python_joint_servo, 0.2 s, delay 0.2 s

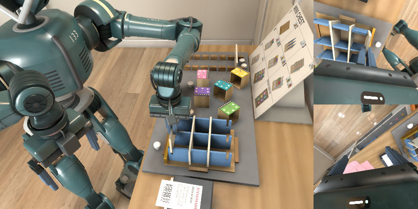R joints 111 52 -89 118 -70 99 -112, 373 -195 257, 0 0 -100, 0 100 0, 110. L joints 81 29 -79 103 -96 98 8, 434 86 131, -1 0 -100, -91 -42 1, 5. Torso joints 363. Base. Camera 749 -303 706, -50 54 -68, 79 60 -11
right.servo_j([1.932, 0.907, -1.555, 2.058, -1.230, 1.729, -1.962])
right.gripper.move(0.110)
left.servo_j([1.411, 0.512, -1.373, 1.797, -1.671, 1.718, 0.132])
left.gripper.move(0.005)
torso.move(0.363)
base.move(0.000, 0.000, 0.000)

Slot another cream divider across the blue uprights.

left.servo_j([1.370, 0.513, -1.401, 1.792, -1.717, 1.677, 0.124])
left.gripper.move(0.000)
